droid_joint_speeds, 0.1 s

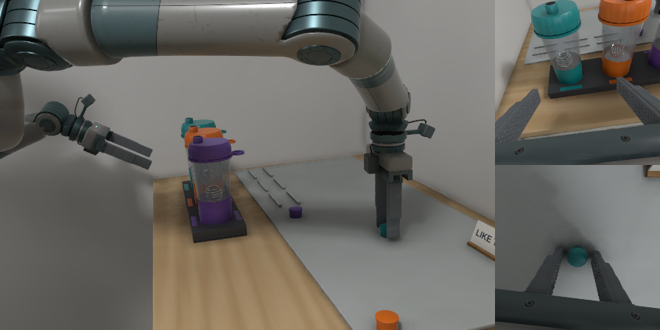R joints 60 89 -88 82 -87 62 58, 403 -742 28, 0 0 -100, -91 -41 0, 47. L joints 39 27 -65 124 29 -54 23, 528 -104 131, 43 -75 -50, -87 -50 0, 128. Torso joints 798. Base. Camera -540 -792 427, 90 34 -26, 33 -94 -7

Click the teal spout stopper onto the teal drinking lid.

[-0.01, 0.00, 0.00, 0.01, 0.00, -0.02, 0.01, 1.00, 0.00, 0.00, 0.00, 0.00, 0.00, 0.00, 0.00, 0.00, 0.000, 0.000, 0.000, 0.00]
